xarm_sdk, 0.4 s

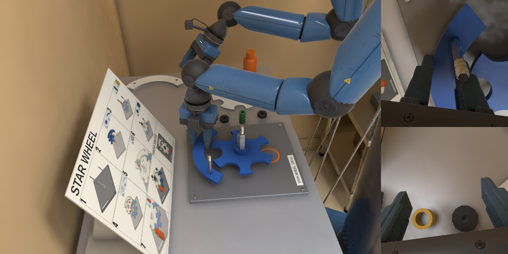R 471 -278 967, 62 14 -77, 22 -98 0, 90. L 452 -24 895, 0 0 -100, -93 37 0, 31. Base. Camera 473 755 1611, 0 -76 -65, -100 5 -7
right.set_servo_cartesian([471.0, -277.6, 966.6, -179.7, -39.8, 12.5])
right.set_gripper_position(817)
left.set_servo_cartesian([451.8, -23.7, 895.5, -179.9, 0.1, -111.5])
left.set_gripper_position(280)
base.move(0.0, 0.0, 0.0)

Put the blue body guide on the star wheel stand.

right.set_servo_cartesian([471.1, -277.7, 966.6, -179.7, -39.8, 12.5])
left.set_servo_cartesian([451.9, -23.7, 895.2, -179.9, 0.1, -111.5])
left.set_gripper_position(379)
